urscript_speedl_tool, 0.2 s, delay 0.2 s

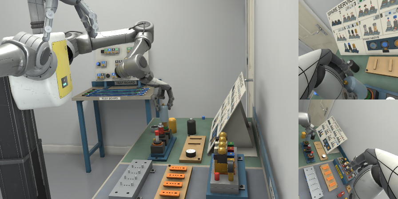R -216 13 856, 0 100 0, 93 0 36, 104, tips 9 -10 133, 25 112 135, 7 113 135, -11 113 131. L 34 369 1342, 0 100 1, -86 1 -52, 33, tips 14 -25 134, 25 -74 135, 7 -74 136, -12 -47 60. Base. Camera 535, -2 24 97, 100 8 0

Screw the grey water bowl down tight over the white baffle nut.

speedl(in_tool([0.000, 0.000, 0.000, 0.00, 0.00, 0.00]), a=5) # right
rq_move(0) # right
set_thumb([0.000, 0.000, 0.000]) # right
set_index([0.000, 0.000, 0.000]) # right
set_middle([0.000, 0.000, 0.000]) # right
set_ring([0.000, 0.000, 0.000]) # right
speedl(in_tool([-0.002, 0.000, 0.077, 0.00, 0.00, 0.00]), a=5) # left
rq_move(211) # left
set_thumb([0.000, 0.000, 0.000]) # left
set_index([0.000, 0.000, 0.000]) # left
set_middle([0.006, 0.004, 0.000]) # left
set_ring([0.000, 0.000, 0.000]) # left
set_base([0.000, 0.000, 0.00])
